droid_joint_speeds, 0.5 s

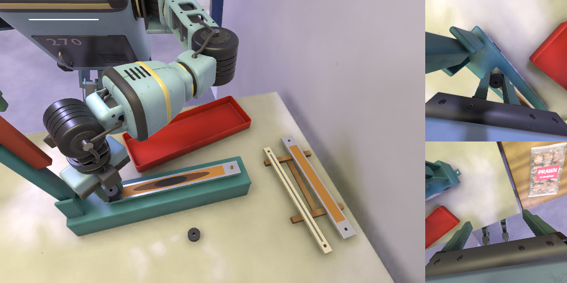R joints 148 31 -92 102 -65 96 -108, 464 -116 243, 0 0 -100, 0 -100 0, 110. L joints 125 25 -89 80 93 -94 -79, 591 137 103, 0 0 -100, -73 68 1, 27. Torso joints 341. Base. Camera 874 311 636, -60 8 -79, 8 100 4

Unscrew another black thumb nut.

[0.02, 0.00, 0.01, -0.01, 0.01, 0.01, 0.00, 0.00, 0.04, 0.00, -0.03, 0.01, 0.02, 0.01, 2.10, 1.00, -0.008, 0.000, 0.000, 0.000]
